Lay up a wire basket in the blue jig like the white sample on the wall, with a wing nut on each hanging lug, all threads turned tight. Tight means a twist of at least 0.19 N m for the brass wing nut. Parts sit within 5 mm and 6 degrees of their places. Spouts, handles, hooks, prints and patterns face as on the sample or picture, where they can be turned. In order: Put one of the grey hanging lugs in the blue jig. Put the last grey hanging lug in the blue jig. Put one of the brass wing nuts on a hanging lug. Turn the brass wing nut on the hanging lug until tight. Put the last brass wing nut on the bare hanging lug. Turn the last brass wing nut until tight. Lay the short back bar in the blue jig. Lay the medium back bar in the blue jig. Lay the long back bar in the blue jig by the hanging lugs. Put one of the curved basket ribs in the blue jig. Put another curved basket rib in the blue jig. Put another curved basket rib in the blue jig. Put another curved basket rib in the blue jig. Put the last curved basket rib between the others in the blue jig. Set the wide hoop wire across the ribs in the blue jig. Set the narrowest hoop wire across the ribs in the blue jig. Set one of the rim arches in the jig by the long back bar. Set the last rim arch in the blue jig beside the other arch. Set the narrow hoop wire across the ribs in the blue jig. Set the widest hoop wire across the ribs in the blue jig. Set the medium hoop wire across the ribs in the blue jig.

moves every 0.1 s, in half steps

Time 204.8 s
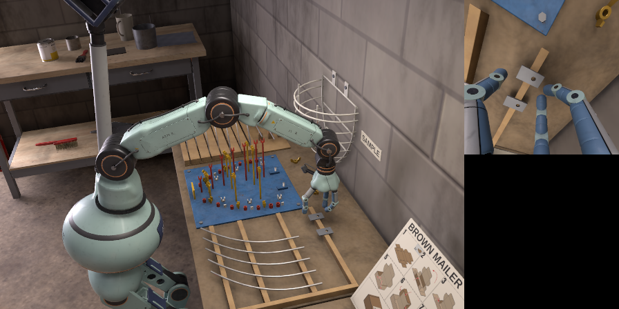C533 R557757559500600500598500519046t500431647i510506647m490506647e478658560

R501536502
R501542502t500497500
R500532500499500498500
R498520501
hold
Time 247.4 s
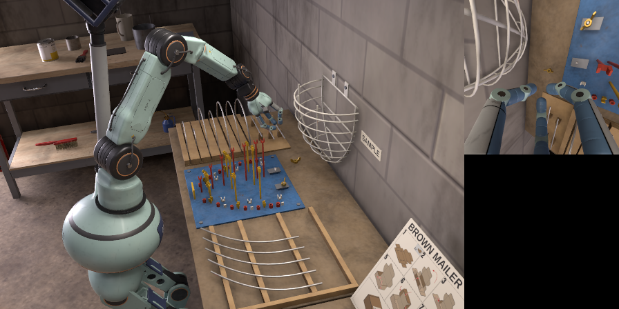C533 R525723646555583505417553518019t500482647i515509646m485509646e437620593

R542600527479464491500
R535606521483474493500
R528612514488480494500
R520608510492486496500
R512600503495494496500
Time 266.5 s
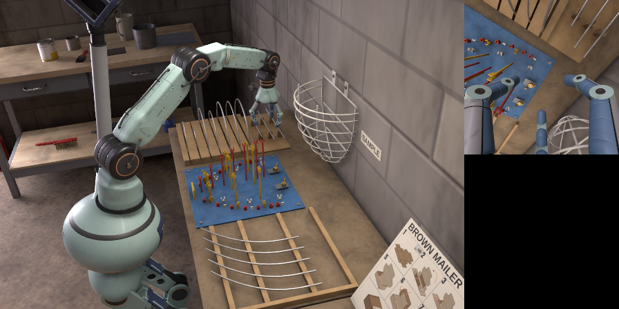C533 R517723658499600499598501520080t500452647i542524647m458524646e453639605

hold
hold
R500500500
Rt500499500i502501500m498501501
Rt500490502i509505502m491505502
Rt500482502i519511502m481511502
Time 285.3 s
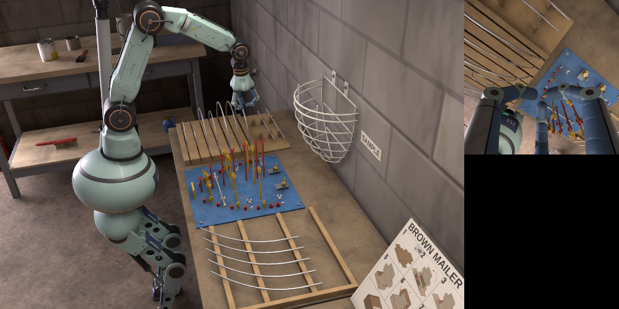C533 R494713673502600508536506407016t500485633i514508633m487508633e418611650

R533524597502436489500
R532526593500438490500
R534532594500436490500
R534536594502436489500
R532540593499438488500
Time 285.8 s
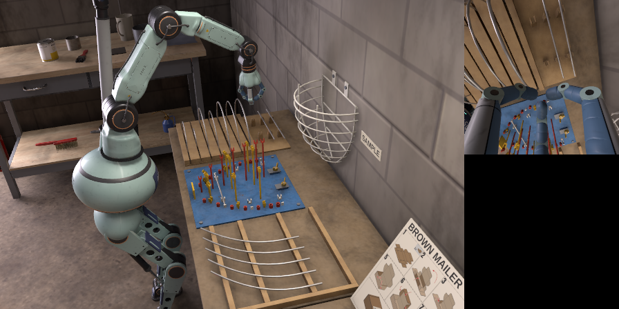C533 R504720699506599510583501445016t500485633i514508633m487508633e430620661

R531544591499440488500
R532550588499440488500
R531556584499442488500
R527566579499446488500
R524576571497452490500
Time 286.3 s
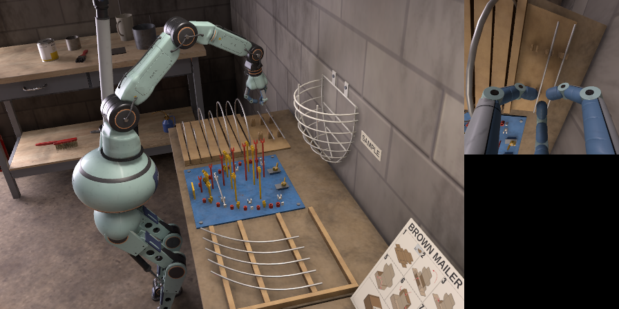C533 R513735723510599512600491498016t500485633i514508633m487508633e441635674

R520580555499464491500
R513580538500476493500
R507566517500488497500
R504546505
R500526500
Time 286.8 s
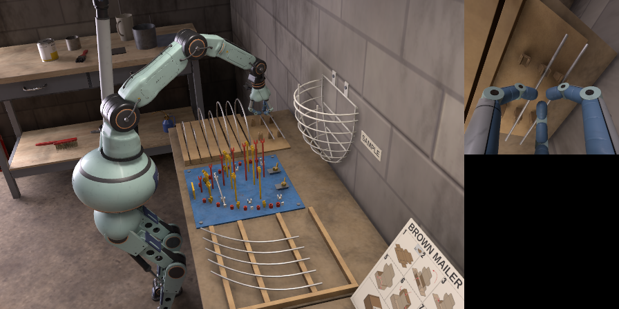C533 R516753732511599512597487518016t500485633i514508633m487508633e447648682

hold
hold
hold
hold
R503512500499500498500
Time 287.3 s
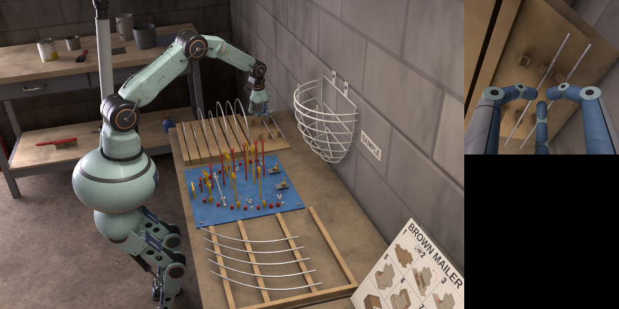C533 R516755732511599513597486518016t500485633i514508633m487508633e447649682

R505524504
R504532505
R504532505
R504524505
R502520503
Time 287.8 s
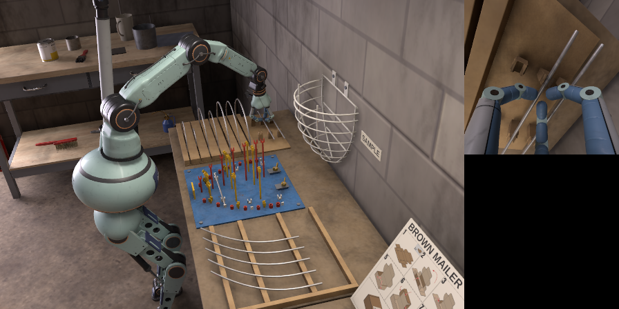C533 R517762733512599512597486518016t500485633i514508633m487508633e449654684

hold
R502504499
hold
hold
hold
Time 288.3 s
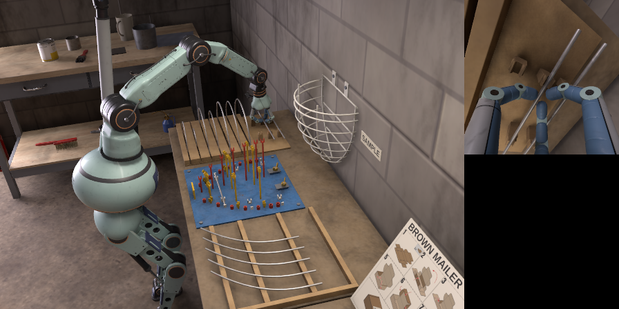C533 R517763733512599512597486518016t500485633i514508632m487508633e450655684

hold
Rt500506500i496498500m504497500
hold
Rt500501499i496498500m504497500
Rt500499499i496497500m505497500
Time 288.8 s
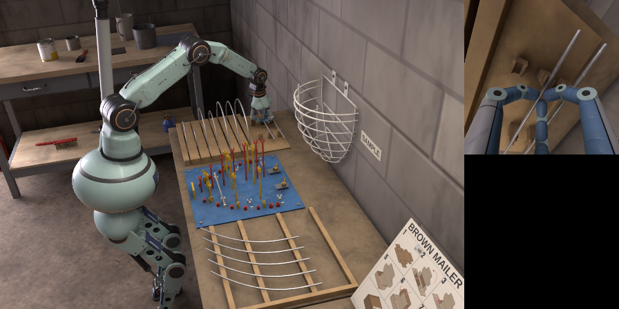C533 R517763733512599512597486518009t500487633i510506633m490506633e450655684

Ri496497500m505497499
Ri496497500m505497499
Ri495497500m504497499
Rt500504498i497498497m503498497
Rt500507496i494497494m507495494
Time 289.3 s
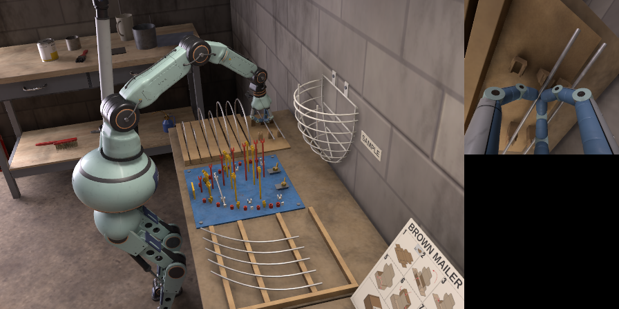C533 R517763733512599512597486518004t500486633i507504633m493504633e450655684

Rt500510493i490495490m511494490
Rt500508494
Rt500508495i490494492m510493491
Rt500505497i494496495m507495494
Rt500503499i497498498m504497497
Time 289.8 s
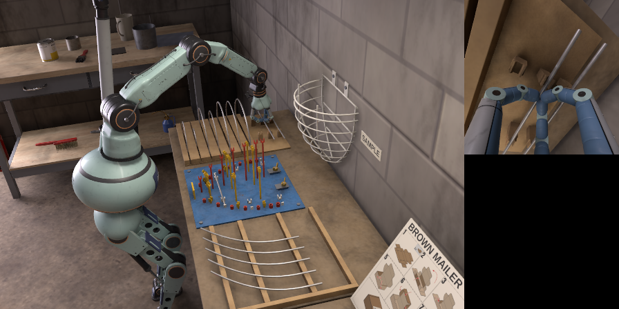C533 R517763733512599512597486518001t500488632i506504632m494504632e450655684

hold
R500492500
R500476500
R500462500
R503454498500502500500
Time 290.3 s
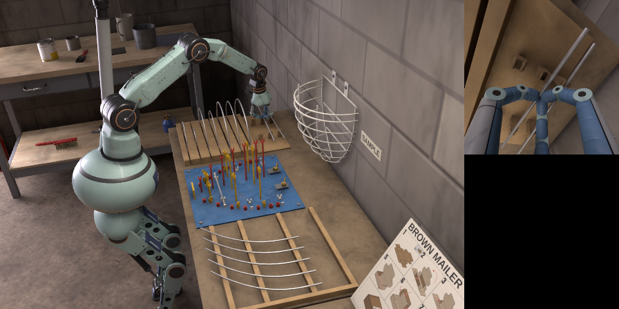C533 R517757733512599512597486518002t500488632i506504632m494504633e449652683

R510450490501508502500i496497497
R518444474501522504500
R520440456503536508500t500504498m505496496
R515434439504548509500t500503498
R507432428504556512500
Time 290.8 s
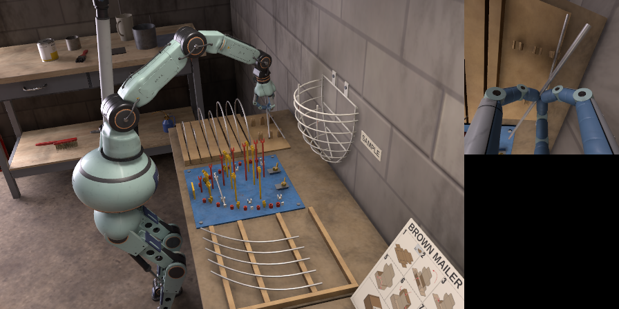C533 R521741722510599512599492486002t500488632i506504632m494504633e447644677

R499434424504560512500
R494438423502560513500t500504498
R485440422502560513500
R481442420501562512500
R477446418501562512500
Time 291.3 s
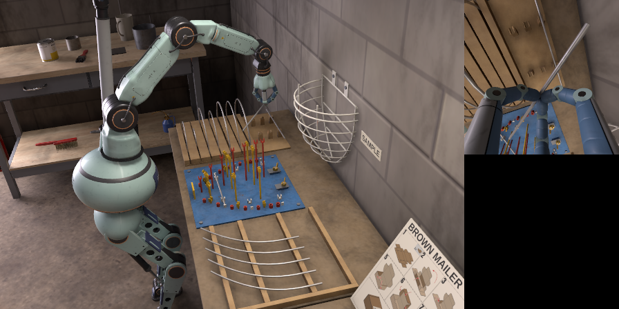C533 R517724700506599510575503434002t500488632i506504632m494504633e441630664

R473450418499560513500i495497496m505496495
R472452417499560513500
R468454415499562513500
R466458416499562513500
R466462416498560511500
